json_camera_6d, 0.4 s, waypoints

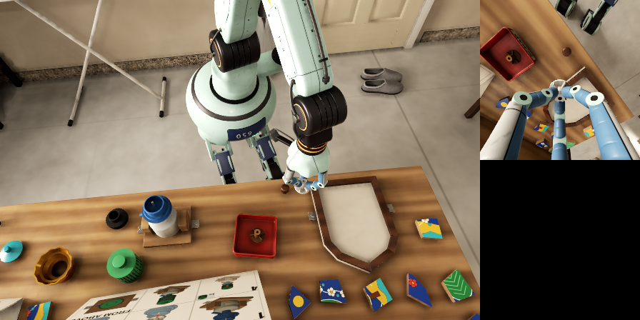R 155 50 748, 7 55 83, 93 -35 15, 9, tips 0 -12 146, 10 5 146, -13 7 146. Base. Camera 810, -6 -55 -83
{"arm": {"position": [0.155, 0.050, 0.748], "rotation": [-0.371, -0.761, 0.532, 0.926, -0.345, 0.153], "gripper": 0.009, "thumb": [0.000, -0.012, 0.146], "index": [0.010, 0.005, 0.146], "middle": [-0.013, 0.007, 0.146]}, "base": [0.000, 0.000, 0.000]}

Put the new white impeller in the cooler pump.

{"arm": {"position": [0.004, 0.056, 0.716], "rotation": [-0.371, -0.764, 0.528, 0.927, -0.340, 0.160], "gripper": 0.000, "thumb": [0.000, 0.002, 0.139], "index": [-0.009, -0.002, 0.135], "middle": [0.005, -0.004, 0.134]}, "base": [0.000, 0.000, 0.000]}
